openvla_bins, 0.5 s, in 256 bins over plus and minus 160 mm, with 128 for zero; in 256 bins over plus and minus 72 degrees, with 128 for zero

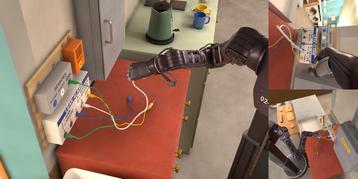R -10 -43 1185, -36 14 92, -90 22 -38, 2, tips 12 29 104, 13 49 105, 6 38 53, -8 36 47, -18 35 43. Base. Camera 991, 0 -75 -66

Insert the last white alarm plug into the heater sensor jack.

78 141 80 126 97 107 0 127 124 130 127 132 130 128 128 128 128 128 128 128 128 128 128 128 128
